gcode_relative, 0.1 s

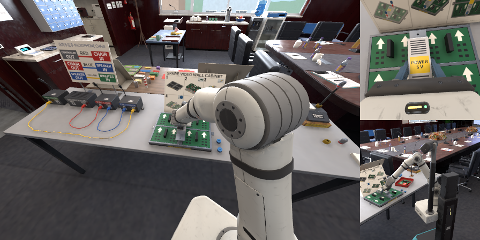R 425 472 871, 53 26 -80, 44 -90 -1, 54. Base. Camera -9 196 1428, 58 39 -71, 56 -83 0

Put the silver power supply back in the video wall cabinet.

G91 G1 X-0.5 Y0.1 Z-3.0 A0.0 B0.0 C0.0 S43.9
